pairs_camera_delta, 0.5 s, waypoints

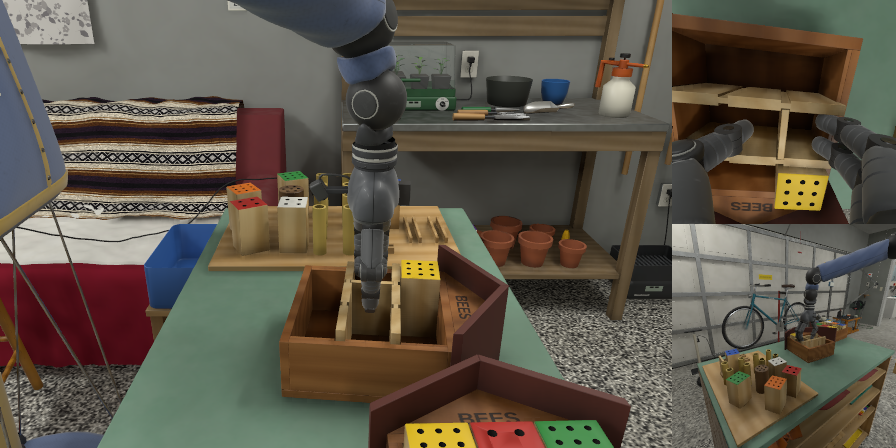R 51 82 798, 0 91 41, 6 -41 91, 71, tips 0 -47 177, 15 46 178, -15 46 178. Base. Camera 1319, 0 -92 -38

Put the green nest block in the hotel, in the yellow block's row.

position x=-8 y=-62 z=+2 rotation rx=-0.4 ry=-0.6 rz=-0.4 grip=+1 thumb thumb_x=+0 thumb_y=+0 thumb_z=+0 index index_x=+0 index_y=+0 index_z=+0 middle middle_x=+0 middle_y=+0 middle_z=+0 | base forward=+0 left=+0 turn_left=+0.0
